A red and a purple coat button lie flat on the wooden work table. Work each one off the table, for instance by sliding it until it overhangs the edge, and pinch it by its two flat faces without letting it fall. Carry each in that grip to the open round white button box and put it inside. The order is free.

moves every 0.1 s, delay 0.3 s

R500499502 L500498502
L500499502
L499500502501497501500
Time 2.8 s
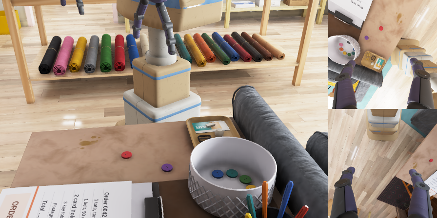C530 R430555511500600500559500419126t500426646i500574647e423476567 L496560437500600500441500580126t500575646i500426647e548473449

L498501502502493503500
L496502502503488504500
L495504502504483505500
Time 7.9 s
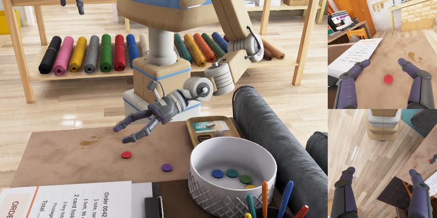C530 R430555511500600500559500419126t500426646i500574647e423477567 L477617421418532454458519589063t500545647i500465647e567587499

L498511498509487499500t500487499i500506499
L498507499508489500500t500487499i500506499
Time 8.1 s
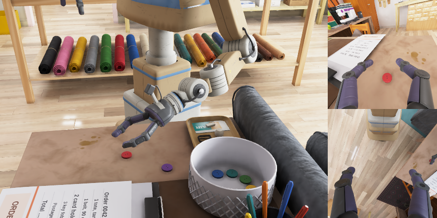C530 R430555511500600500559500419126t500426646i500574647e423477567 L476621421422535449450513586051t500540647i500472647e564589502

L499505500506490500500t500487500
L500502501504493499500t500496499i500508498
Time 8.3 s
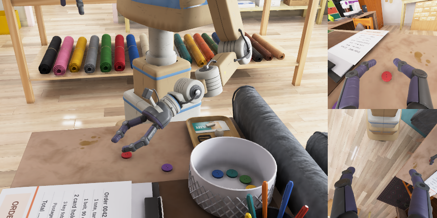C530 R430555511500600500559500419126t500426646i500574647e423477567 L476624420427539444442508581036t500532647i500480647e560590505

L500500501t500498500i500501500
L500499501501499500500t500494498i500507497
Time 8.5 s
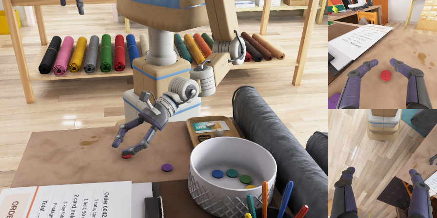C530 R430555511500600500559500419126t500426646i500574647e423477567 L476626419432543441435503576025t500524646i500483646e556592507

Lt500485495i500517492
Lt500499500i500501500
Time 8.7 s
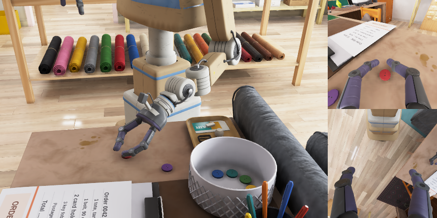C530 R430555511500600500559500419126t500426646i500574647e423477567 L476627419435545438431500573015t500518646i500486646e553592509

Li500492504
Lt500505503
